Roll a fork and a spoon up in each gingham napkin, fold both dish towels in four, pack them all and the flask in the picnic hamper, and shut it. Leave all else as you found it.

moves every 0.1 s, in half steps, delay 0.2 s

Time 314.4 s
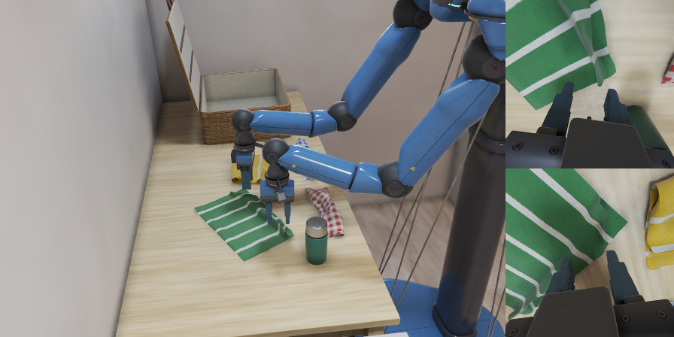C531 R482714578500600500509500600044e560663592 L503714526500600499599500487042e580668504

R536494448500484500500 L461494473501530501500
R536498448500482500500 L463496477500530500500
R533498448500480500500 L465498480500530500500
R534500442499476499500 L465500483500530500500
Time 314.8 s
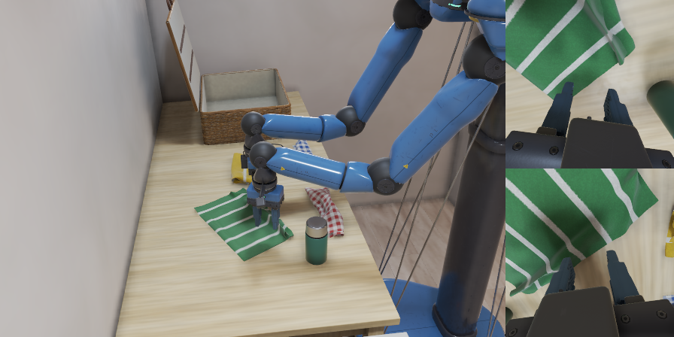C531 R490713567500600500495500600044e566666588 L495713520500600500593500464042e573664502

R535500435499474499500 L462502483500530500500
R538500429500474500500 L461502484499530501500
R540502425500474500500 L461502484500530503500
R537504425500474500500 L464504484501530501500
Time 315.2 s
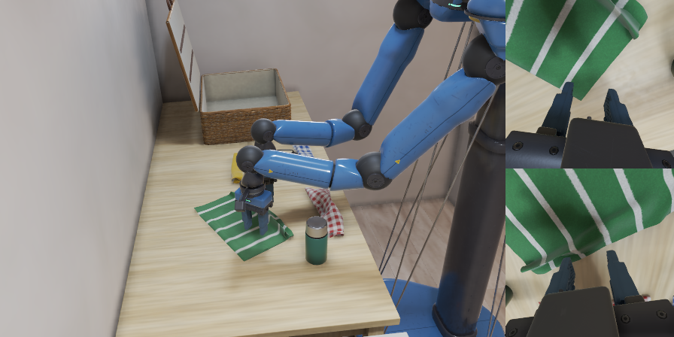C531 R498713553500600500477500597044e570667584 L486713516501600500582499443042e566659502

R534504431500474500500 L465506486500530500500
R528506442500474500500 L469508490500530500500
R522508456499476499500 L478512493500530500500
R514514474499480499500 L489516497499524501500
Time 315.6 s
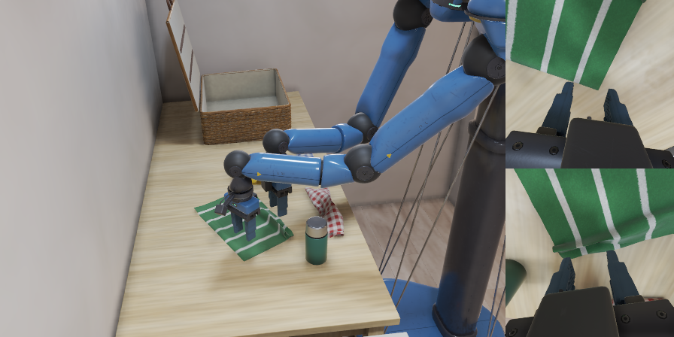C531 R505714537499600500458500591044e573667578 L478715512501600500567500426042e558653501

R506522489500486500500 L496522498500516503500
R503534497500492500500 L499530499501508501500
R501540499 L500532500
R500526500 L500520500
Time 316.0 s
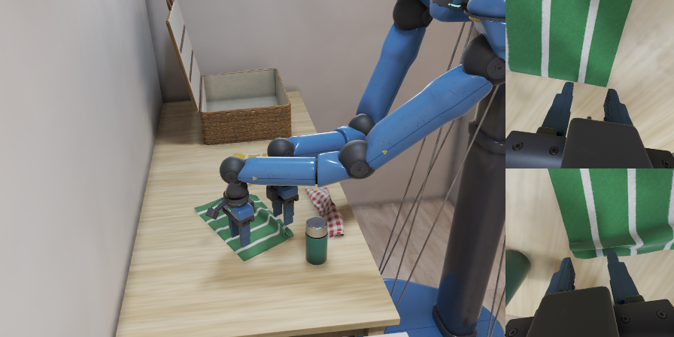C531 R508718532500600500446500584044e574667576 L476719512500600500554500416042e555650501

R500508500
hold
hold
R500512500 L501514501
R500528500 L500530500
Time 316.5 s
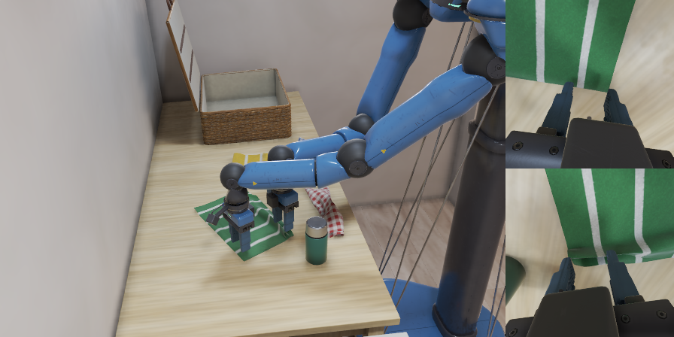C531 R508723532500600500446500584044e575667576 L476723512500600500554500416042e554649501

R499534501 L500534500
R499530501 L500530500
R500518500 L500518500
hold
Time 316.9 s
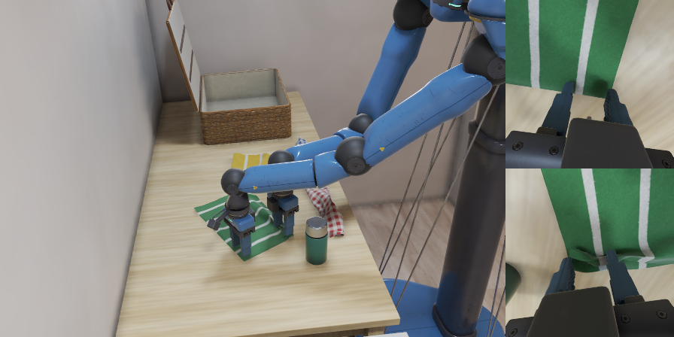C531 R508728532500600500446500584044e575667576 L476728512500600500554500416042e552647501

hold
hold
hold
hold
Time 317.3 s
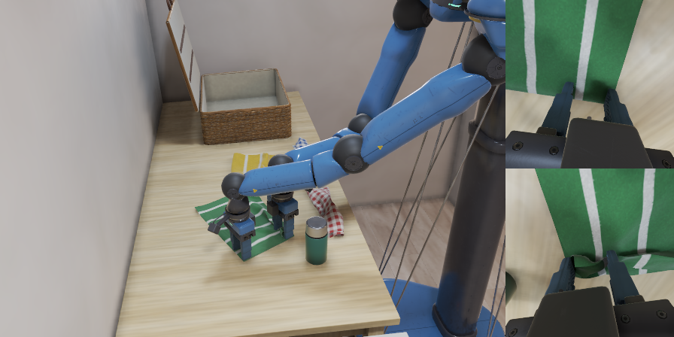C531 R508730532500600500446500584044e574667576 L476731512500600500554500416042e551646501

R500502500 L500504500
R500506500 L500508500
R500506500 L500508500
R500508500 L500510500
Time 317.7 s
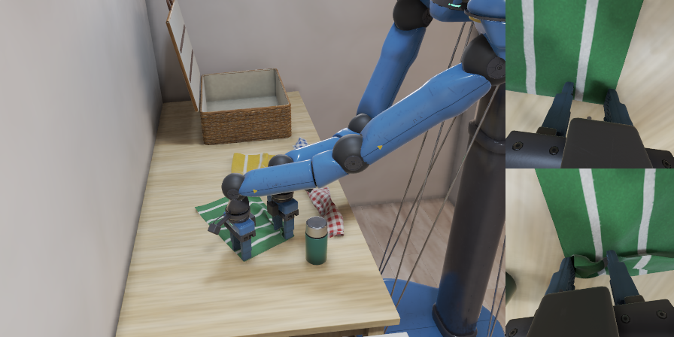C531 R508730532500600500446500584044e575667576 L476731512500600500554500416042e551646501

hold
L500510500500500500500
hold
hold
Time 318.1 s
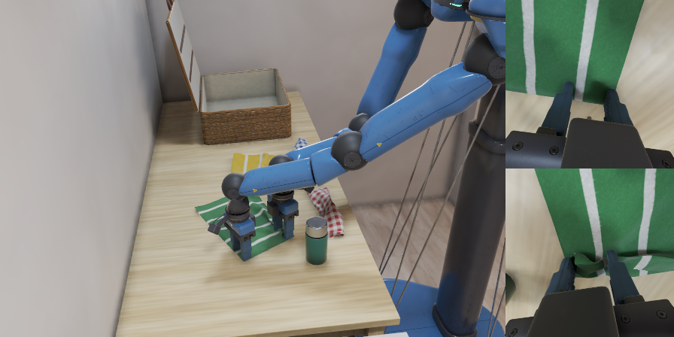C531 R508731532500600500446500584044e574667576 L476731512500600500554500416043e549644502

R500506500500500500497 L500510500500500500497
L500508500
R500508500499500499500
hold
hold
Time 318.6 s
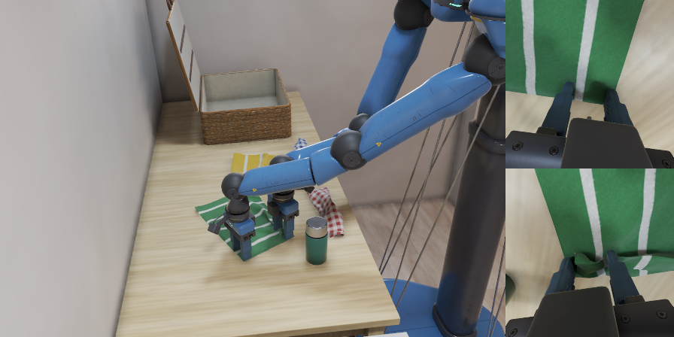C531 R508731532499600500446499584044e575667576 L476731512500600499554499416042e549644502

R501506499499500499497 L501510499500500500497
hold
R501508499499500499497 L501508499500500500497
hold
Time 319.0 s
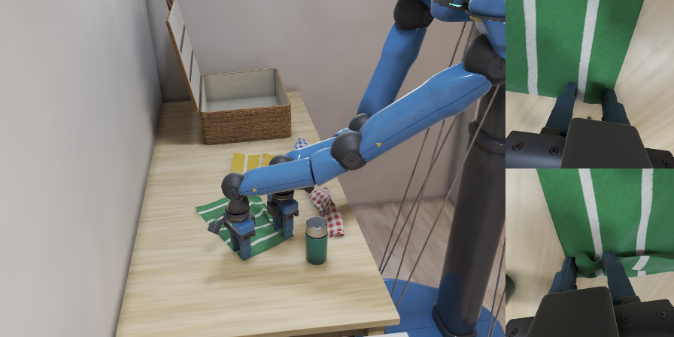C531 R508731532499600500446500584039e574667576 L476731512500600499554499416037e549644502

R501508501500500497497 L501508501501500501497
hold
R503506500500500500497 L501508499501500499497
hold
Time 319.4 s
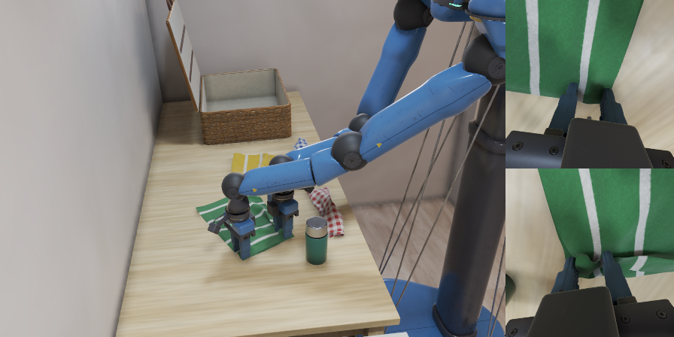C531 R508731532499600500446500584034e574667576 L476731512500600499554500416032e550645502

R500508500499500499497 L500508500500498500497
hold
R503508500500500497497 L501508501500500500497
hold
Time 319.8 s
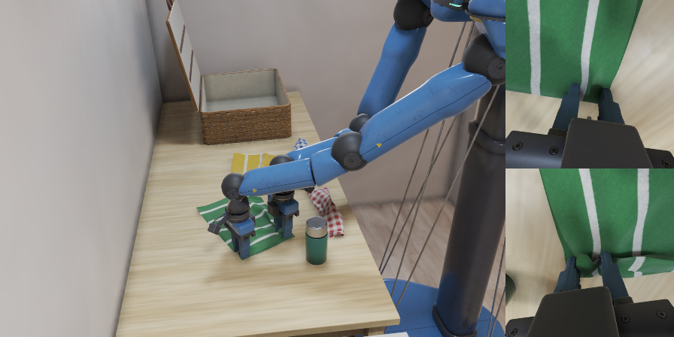C531 R508731532499600500446500584030e575667576 L476731512500600499554499416028e550644502

R500508500499500499497 L500508500500500500497
hold
R503508500501500499497 L500508500500500500497
R503508500501500499500
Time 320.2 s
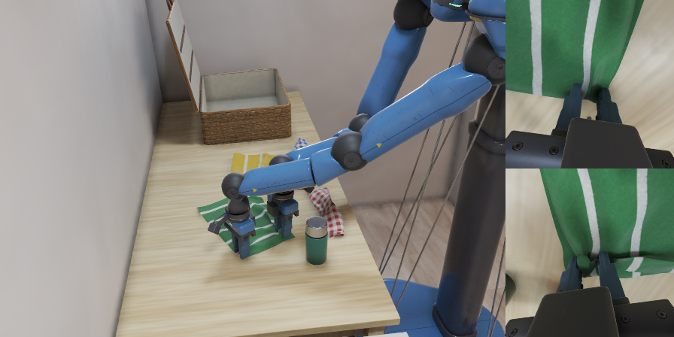C531 R508731532499600500446500584025e575667576 L476731512500600499554499416023e550644502

R501508499499500499497 L501508499503500500497
hold
R501508501500500497497 L501508499500500500497
hold
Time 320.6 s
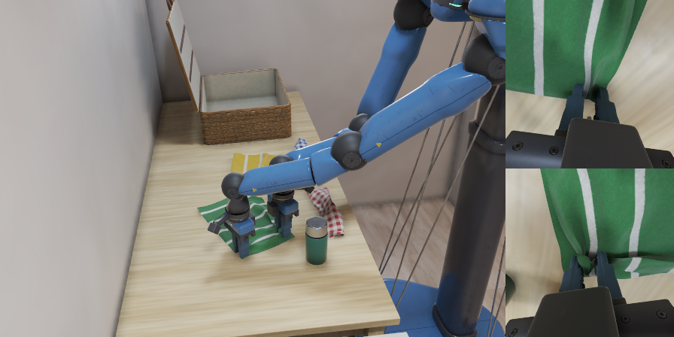C531 R508731532499600500446500584021e575667576 L476731512500600500554500416018e550644502

R501506499500500500497 L500510500500500500497
hold
R501508501499500499497 L501508501500500500497
hold
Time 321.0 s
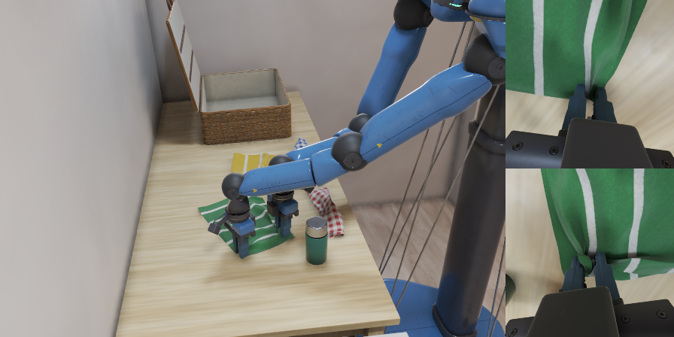C531 R508731532499600500446499584017e575667576 L476731512500600500554500416014e550644502

R501508501500500497497 L501508499500500500497
hold
R503508500501500499497 L500508500500500500497
hold
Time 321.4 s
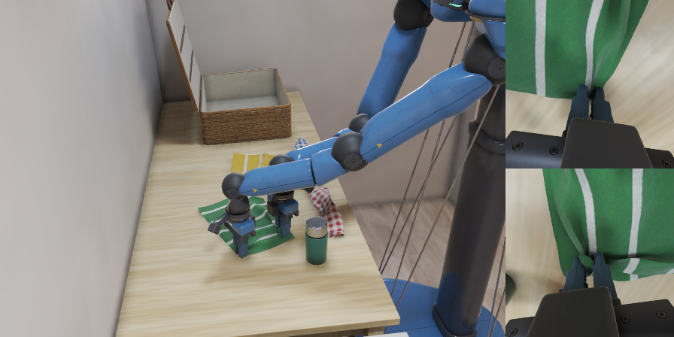C531 R508731532499600500446500584014e575667576 L476731512500600499554500416008e550645502

L501508499
R501510501
hold
hold
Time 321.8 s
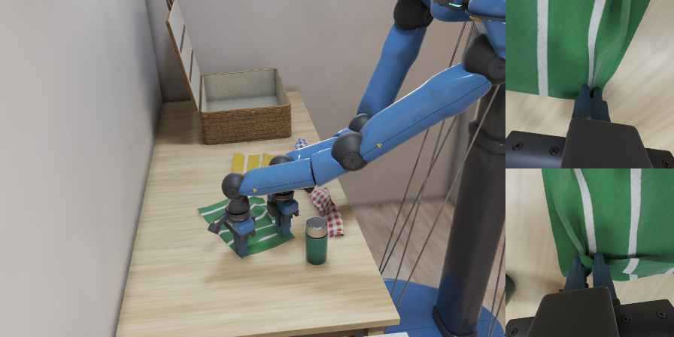C531 R508731532499600500446499584013e575667576 L476731512500600499554500416003e550645502

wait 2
R501502499499500499529
R504502499
R504500499500500497500
R506498497
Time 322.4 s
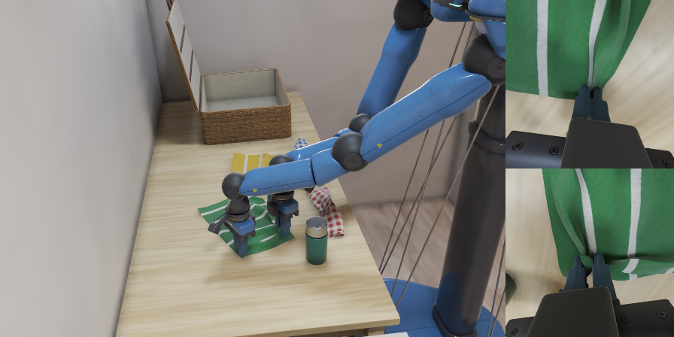C531 R508730532499600500446500584013e575667576 L476731512500600500554500416003e550645502

R507498493
R509500492
R510500493
R509500495
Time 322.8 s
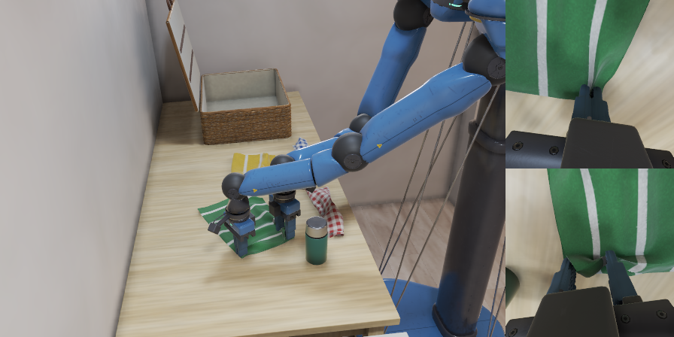C531 R509730531500600500446500584042e575668576 L476731512500600500554500416003e550645502

R506504497
R501508499
R500510500
R500510500
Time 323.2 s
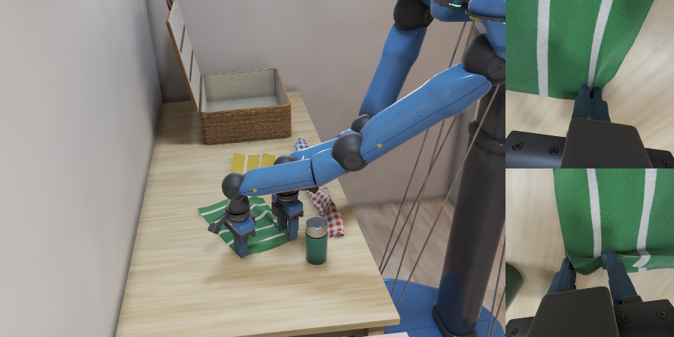C531 R511730530500600500446500584042e576668576 L476731512500600500554500416003e550645502

hold
hold
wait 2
R500512500504500502500
R500512500508500503500
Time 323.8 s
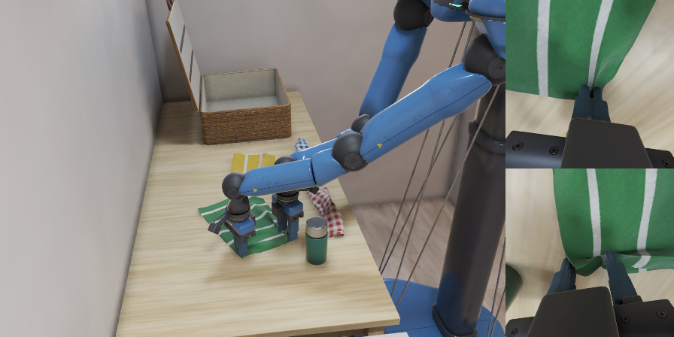C531 R511731530500600500446500584042e576668576 L476731512500600500554500416003e550645502

R500512500507500502500
hold
hold
hold
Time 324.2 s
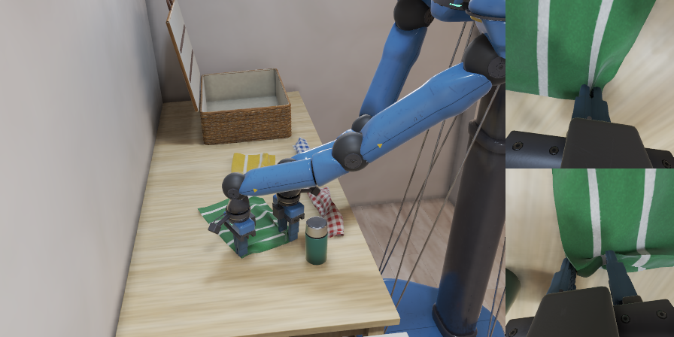C531 R511731530497600505446494584042e576668575 L476731512499600500554500416003e550645502

hold
R500512500500500500497
R500510500
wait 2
R500510500501500499497
